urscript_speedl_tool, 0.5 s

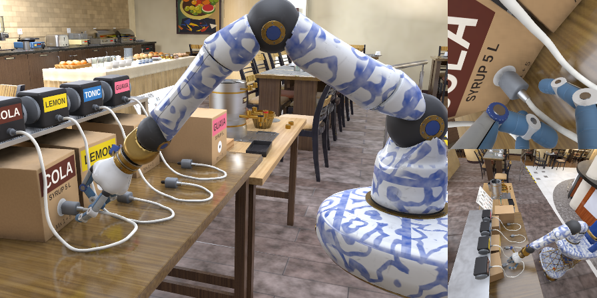R -318 396 907, -70 71 12, 69 71 -14, 46, tips 0 29 102, 28 16 147, -28 16 147. Base. Camera 1252, 0 28 96, 100 0 0

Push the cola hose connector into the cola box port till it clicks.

speedl(in_tool([0.000, 0.000, 0.000, 0.00, 0.00, 0.00]), a=5)
rq_move(188)
set_thumb([0.000, 0.000, 0.000])
set_index([-0.012, -0.008, 0.004])
set_middle([0.013, -0.006, 0.002])
set_base([0.000, 0.000, 0.000])
